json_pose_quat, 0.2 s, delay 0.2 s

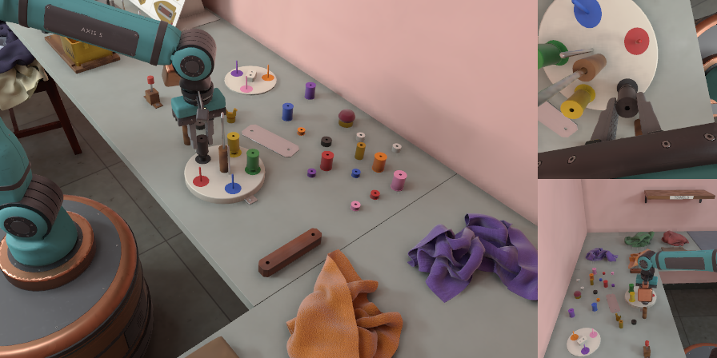R 443 -268 74, 0 0 -100, -99 17 0, 27. Base. Camera 28 -1089 817, 44 58 -69, 82 -58 3
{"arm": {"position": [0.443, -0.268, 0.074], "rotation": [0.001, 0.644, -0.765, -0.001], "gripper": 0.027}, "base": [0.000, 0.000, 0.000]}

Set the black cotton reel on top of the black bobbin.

{"arm": {"position": [0.443, -0.268, 0.062], "gripper": 0.000}}
